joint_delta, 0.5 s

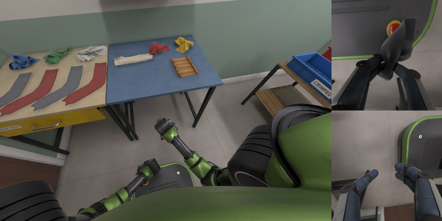R joints -30 -10 114 -17 -73 -150, 402 -65 537, -9 0 -100, -100 0 9, 36, tips 0 -27 145, 12 26 146, -12 26 147. L joints -56 -17 82 -26 -96 -38, 214 107 328, 0 0 -100, 15 99 0, 0, tips 0 5 145, 12 -2 147, -12 -3 146. Torso joints 358. Base. Camera 98 -16 1349, 51 -12 -85, -23 -97 0

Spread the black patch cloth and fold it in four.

R500500500500500500501t500500500i500500500m500500500 L538468627453466341500t500474483i500523487m500520489 B500500500
